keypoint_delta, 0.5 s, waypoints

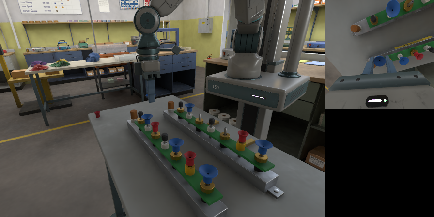R -48 196 559, -1 100 0, 24 1 -97, 32. Base. Camera 326, -1 40 92, 100 4 0

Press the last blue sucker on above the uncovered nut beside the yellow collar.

R664500377502500494499500502
